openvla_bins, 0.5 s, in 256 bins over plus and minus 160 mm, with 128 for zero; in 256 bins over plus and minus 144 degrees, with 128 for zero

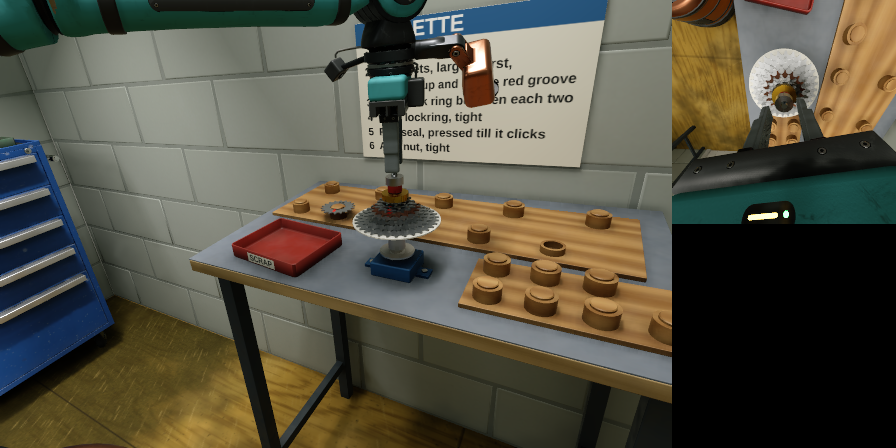R 87 -96 581, 10 91 41, 24 -42 87, 35. Base. Camera 351, -10 -91 -41

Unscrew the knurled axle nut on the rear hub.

128 128 128 133 176 150 82 128 128 128
